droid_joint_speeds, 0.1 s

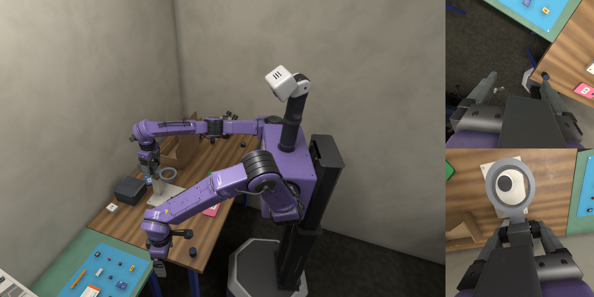R joints 89 -1 118 44 -60 -139 -70, 624 -29 252, 1 -1 -100, 28 96 -1, 76. L joints 161 15 -12 105 4 -63 8, 471 380 227, 0 0 -100, 0 -100 0, 94. Torso joints 742. Base. Camera 262 822 1084, 4 -77 -63, -100 -6 2

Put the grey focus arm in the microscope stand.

[-0.04, 0.68, -0.40, 0.90, 0.53, 0.14, 0.25, 0.30, 0.01, 0.00, 0.00, 0.00, 0.00, -0.01, 0.00, 0.00, -0.002, 0.000, 0.000, 0.00]
